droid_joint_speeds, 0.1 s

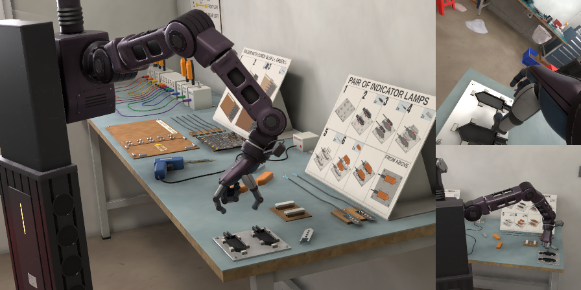R joints -1 111 -74 76 -47 67 -16, 54 -608 84, -1 -10 -99, -84 54 -5, 37, tips 13 5 98, 13 72 97, 5 36 63, -8 34 55, -18 33 50. Torso joints 661. Base. Camera -876 -1655 615, 62 74 -26, 75 -66 -7

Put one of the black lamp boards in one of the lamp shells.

[0.02, 0.13, 0.10, 0.06, 0.34, -0.26, 0.93, 0.71, 0.001, 0.031, 0.003, 0.002, -0.035, 0.005, 0.000, 0.000, 0.000, 0.000, 0.000, 0.000, 0.000, 0.000, 0.000, 0.000, 0.000, 0.000, 0.00]
